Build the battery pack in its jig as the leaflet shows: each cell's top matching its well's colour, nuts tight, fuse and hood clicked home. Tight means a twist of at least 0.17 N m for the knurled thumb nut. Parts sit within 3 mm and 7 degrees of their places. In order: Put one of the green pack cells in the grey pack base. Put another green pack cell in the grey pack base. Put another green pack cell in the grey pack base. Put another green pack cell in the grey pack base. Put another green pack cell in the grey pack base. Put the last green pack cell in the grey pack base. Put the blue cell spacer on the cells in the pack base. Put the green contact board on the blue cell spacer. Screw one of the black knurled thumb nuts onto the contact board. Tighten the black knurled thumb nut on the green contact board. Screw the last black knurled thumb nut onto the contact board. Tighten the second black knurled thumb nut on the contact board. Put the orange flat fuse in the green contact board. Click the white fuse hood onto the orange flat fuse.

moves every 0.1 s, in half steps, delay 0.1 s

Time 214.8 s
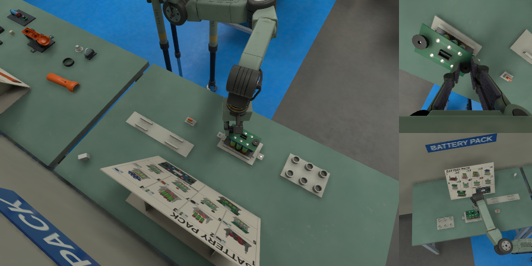C563 R522664338500600500401500512022e547616424

R500500500500622500500
R500500500500624500500
R500500500500624500500
R500500500500622500500
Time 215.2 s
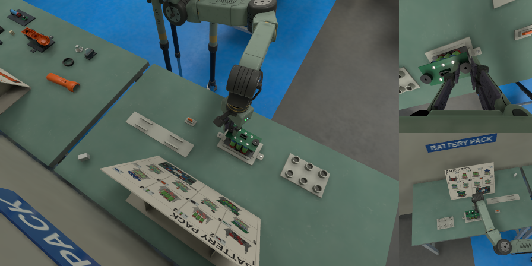C563 R522664338500600499445500583022e548619423

R500500500501624498500e498500499
R500500500501622498500e497490501
R500500500500622500500
R500500500500624500500
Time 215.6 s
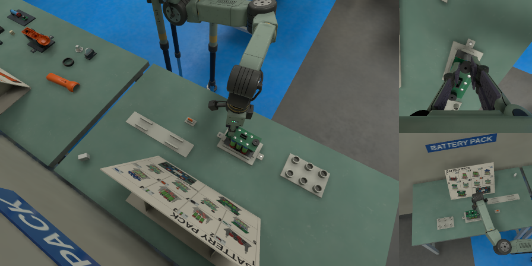C563 R522664338500600500529501596022e548620423

R500500500501622498500
R500500500501614498500
R500500500500574500500
hold
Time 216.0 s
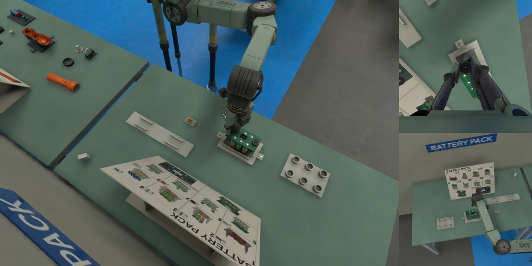C563 R522664338499600500590501545022e548622422

hold
hold
R500500500500452500510e498466511
R500500500500404500508
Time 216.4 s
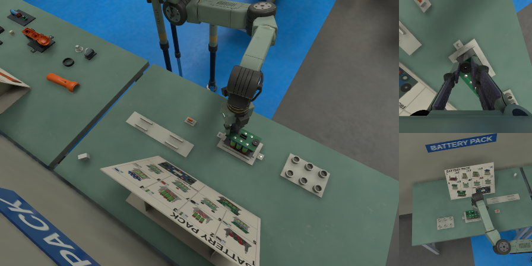C563 R522664338499600500591501541022e548623422

R502500501500378500500
R500500500500378500500
R500500500500376500500
R500498500500376500500
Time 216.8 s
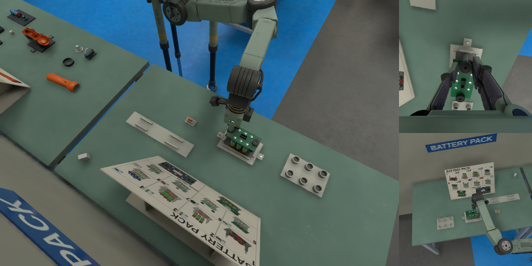C563 R522664338500600500529500596030e547616424

R502498501500378500500e498488503
R502498501500378500500
R500500500500378500500
R499500502500378500500
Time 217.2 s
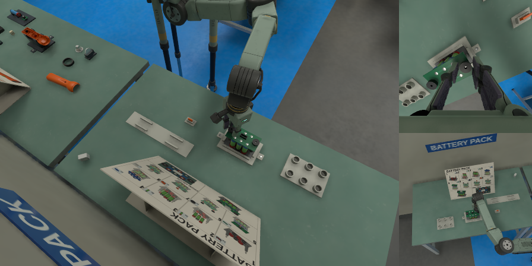C563 R522664338500600500446500584030e546613424

R499500502500376500500
R502500501500376500500
R500500500499378502500e495482504
R500500500500378500500e498490503
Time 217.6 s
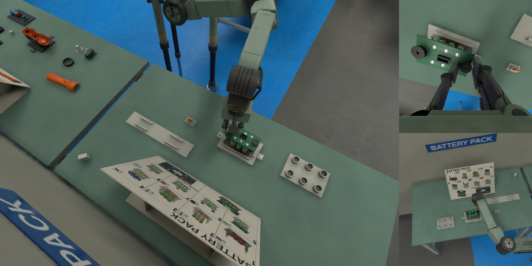C563 R522664338500600500401500512030e545608425

R499500502500378500500e503508499
R498500499500380500500
R500500500500378500500e499498502
R500498500500378500500e503504499
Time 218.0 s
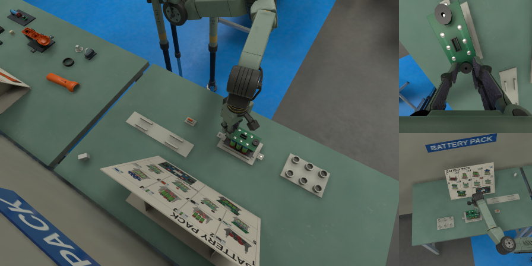C563 R522664338500600500427500432030e545608425

R499500502500376500500
R498502499500386500485e500500500
R498500499500428500500
R500500500500472500500
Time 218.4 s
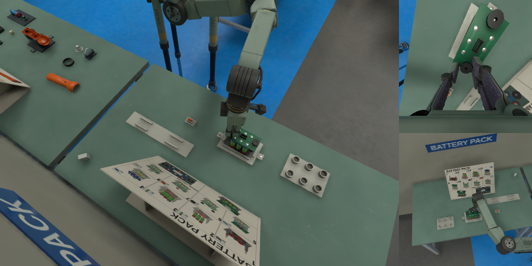C563 R522664338500600500500500400026e545607425

hold
hold
hold
R500498500500500500490
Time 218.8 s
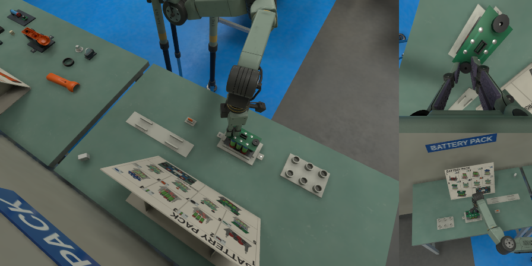C563 R522664338500600500505500400022e545607425

hold
R500498500500508500500
R500498500500548500500
R500498500500594500500
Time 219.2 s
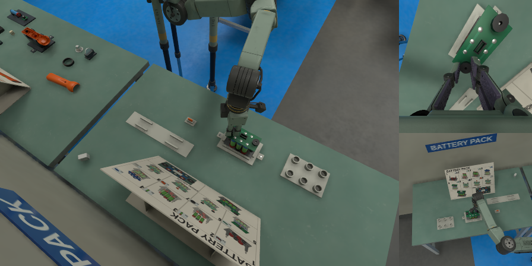C563 R522664338500600500500500400022e545607425

R500500500500616500500
R500500500500622500500
R502498501500622500500
R502498501500622500500
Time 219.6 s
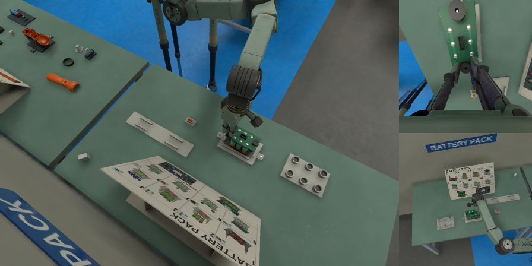C563 R522664338500600500428500431022e546611424

R500500500500624500500
R500500500500626500500
R500500500500624500500
R500500500500624500500
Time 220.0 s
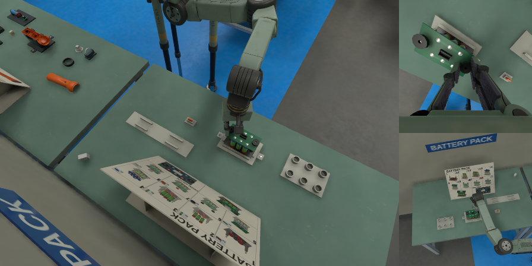C563 R522664338500600500401500511022e547616424

R500500500500626500500
R500500500500622500500
R500500500500624500500
R500500500500622500500
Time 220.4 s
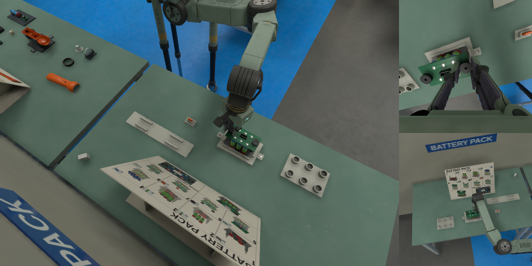C563 R522664338500600500444500583022e548619423

R500500500500624500500e500502500
R500500500500622500500e499492502
R500500500498624499500
R500500500498624499500
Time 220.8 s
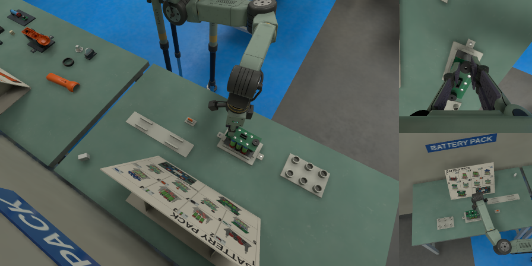C563 R522664338499600500528500596022e548620423

R500500500500624500500
R500500500501616498500
R500500500498576499500
hold
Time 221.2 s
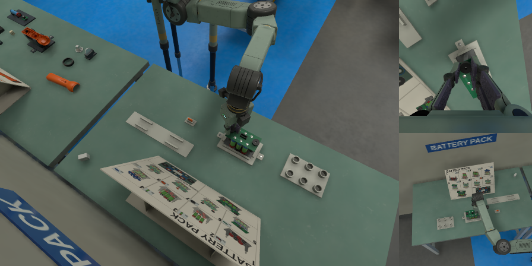C563 R522664338500600500590500544022e548622422

R500500500500506500500
hold
hold
R502500501500452500510e498468511
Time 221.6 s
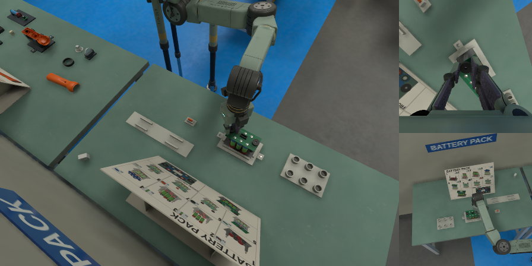C563 R522664338500600500592500539022e548622422

R502500501500404500508
R502498501500380500500
R500500500500378500500
R501500498500376500500
